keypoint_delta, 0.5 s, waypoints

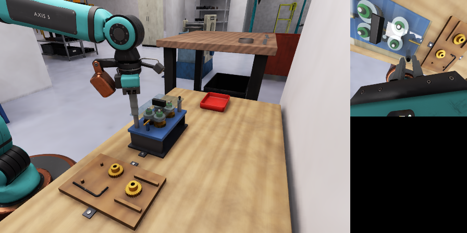R -128 268 519, 0 100 0, 18 0 -98, 18. Camera 412, 0 49 87, 100 0 0

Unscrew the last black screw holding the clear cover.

R500500500505500483496501518
